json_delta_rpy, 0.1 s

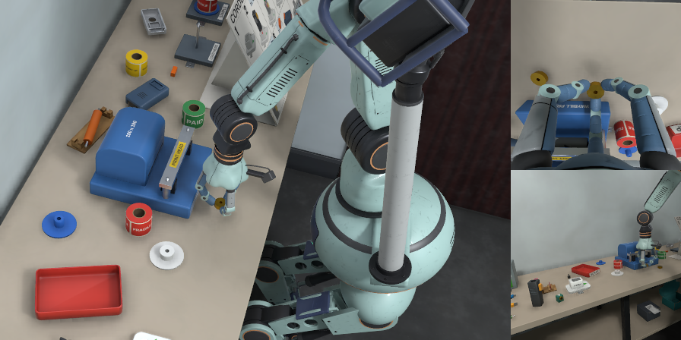R 258 145 48, 0 -1 -100, 54 84 -1, 21, tips 0 -19 145, 16 8 146, -16 9 145. Camera 182 1252 1354, 1 -68 -73, -98 -16 13

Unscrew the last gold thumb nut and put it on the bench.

{"arm": {"position": {"x": -0.3, "y": 0.0, "z": -7.5}, "rotation": {"roll": -0.1, "pitch": 0.1, "yaw": -1.6}, "grip": 0.04}}
